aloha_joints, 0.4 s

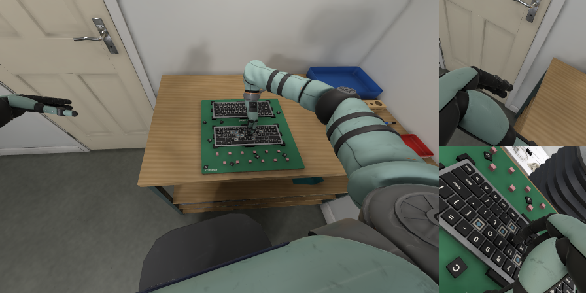R joints 71 47 -68 60 146 -126 -95, 512 -274 854, 12 -2 -99, -97 23 -12, 47, tips 13 -1 103, 13 80 103, 5 36 62. L joints 34 94 -15 131 92 -60 134, 465 241 1102, 27 -78 -57, -79 -52 33, 81, tips 13 10 103, 18 -89 104, 3 -89 105. Torso joints 247. Camera 128 -19 1359, 51 -16 -84, -26 -97 3
[0.592, 1.647, -0.256, 2.294, 1.597, -1.039, 2.347, 1.00, 0.013, 0.010, 0.103, 0.018, -0.089, 0.104, 0.003, -0.089, 0.105, 1.242, 0.824, -1.185, 1.054, 2.554, -2.207, -1.658, 0.58, 0.013, -0.001, 0.103, 0.013, 0.080, 0.103, 0.005, 0.036, 0.062, 0.247]

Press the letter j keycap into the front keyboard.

[0.612, 1.630, -0.271, 2.286, 1.599, -1.057, 2.348, 1.00, 0.013, 0.010, 0.103, 0.018, -0.089, 0.104, 0.003, -0.089, 0.105, 1.220, 0.792, -1.175, 1.005, 2.512, -2.190, -1.698, 0.58, 0.013, -0.001, 0.103, 0.013, 0.080, 0.103, 0.005, 0.036, 0.062, 0.247]
